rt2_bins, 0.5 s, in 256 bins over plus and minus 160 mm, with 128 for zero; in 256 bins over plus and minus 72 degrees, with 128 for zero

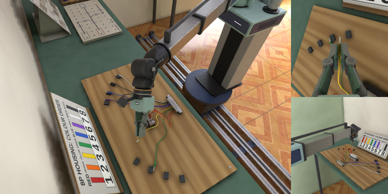R 952 473 127, 36 56 -74, 41 -81 -42, 5. Camera 1098 769 747, -30 -54 -78, -88 47 1

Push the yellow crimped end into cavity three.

0 112 91 149 143 185 86 255
